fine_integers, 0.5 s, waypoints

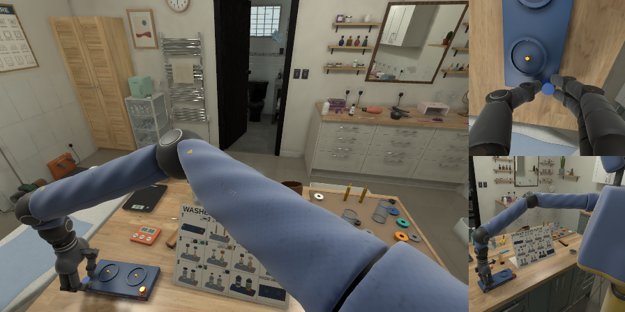R 694 376 56, 0 1 -100, -95 30 0, 17, tips 0 -20 176, 15 16 178, -15 22 178. Base. Camera 146 -22 819, 83 -22 -51, -25 -97 0
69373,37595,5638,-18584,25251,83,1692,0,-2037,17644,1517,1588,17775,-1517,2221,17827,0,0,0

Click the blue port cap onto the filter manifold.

69332,37566,6237,-18591,25261,91,1989,0,-2255,17653,1517,1741,17782,-1517,2426,17820,2,-3,0
